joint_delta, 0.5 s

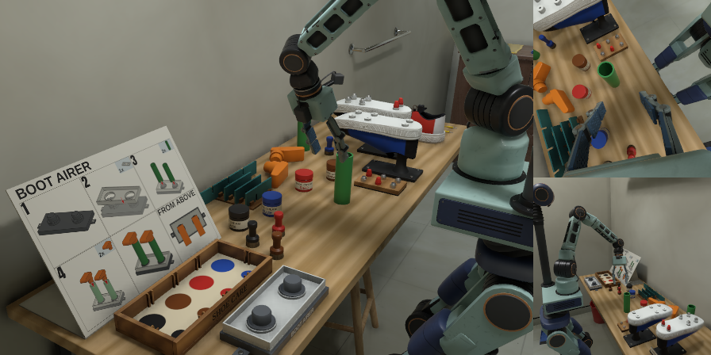R joints -57 29 -46 115 -2 56 116, 403 22 188, -12 -42 -90, -97 22 2, 76. Torso joints 359. Base. Camera -124 1157 663, 48 -78 -41, -85 -53 0

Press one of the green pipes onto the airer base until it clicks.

R549542466504486463462500
